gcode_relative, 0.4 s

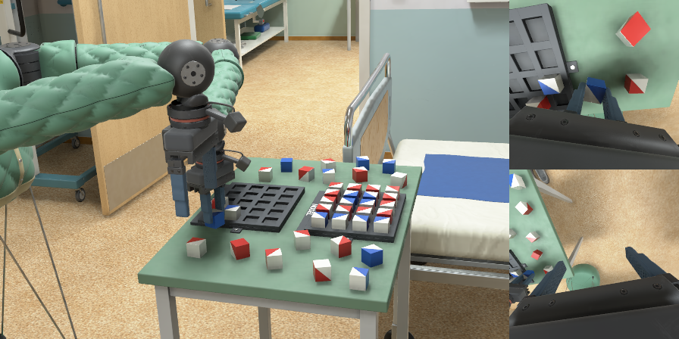R 847 -374 269, 0 0 -100, 0 -100 0, 110. L 719 -4 58, 0 1 -100, -35 -94 -1, 31. Camera 1276 -1335 695, -30 89 -35, 95 30 -5

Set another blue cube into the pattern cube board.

T1 G91 G1 X-0.5 Y0.4 Z0.6
T2 G91 G1 X3.8 Y81.5 Z20.7 A-0.2 B0.1 C8.1 S21.1
